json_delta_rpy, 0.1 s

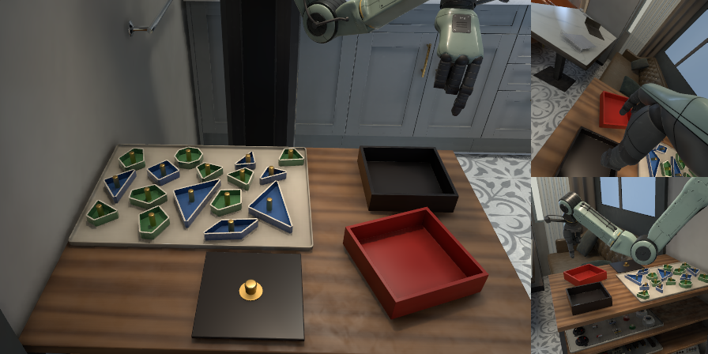R 472 494 270, 1 0 -100, 100 -2 1, 57, tips 20 2 149, 20 105 150, 8 53 90, -14 48 80. Camera 1348 238 707, -78 -12 -62, -15 99 0

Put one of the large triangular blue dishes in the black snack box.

{"arm": {"position": {"x": 6.3, "y": -19.8, "z": -10.8}, "rotation": {"roll": -0.1, "pitch": -0.3, "yaw": -0.4}, "grip": 0.38, "thumb": {"thumb_x": 0.0, "thumb_y": 3.6, "thumb_z": 0.0}, "index": {"index_x": 0.0, "index_y": -3.5, "index_z": 0.0}}}
